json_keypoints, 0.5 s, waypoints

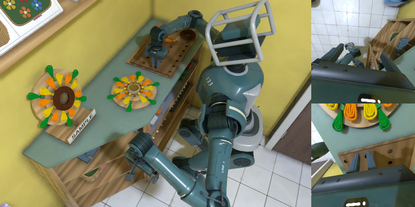R 408 -215 863, 1 1 -100, 97 -25 1, 20. L 309 445 935, 0 -1 -100, 91 -40 0, 110. Base. Camera 192 827 1840, 12 -61 -78, -97 -23 3
{"right": {"points": [406.8, -216.6, 983.4, 388.8, -209.9, 863.3, 427.3, -219.8, 863.5]}, "left": {"points": [309.5, 446.1, 1054.7, 368.8, 418.5, 935.0, 249.9, 471.0, 934.4]}, "base": [0.0, 0.0, 0.000]}

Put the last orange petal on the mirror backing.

{"right": {"points": [377.4, -355.6, 983.4, 368.7, -338.1, 863.3, 389.3, -372.1, 863.4]}, "left": {"points": [309.9, 446.2, 1053.9, 369.3, 418.7, 934.2, 250.3, 471.2, 933.7]}, "base": [0.3, 0.0, 0.000]}
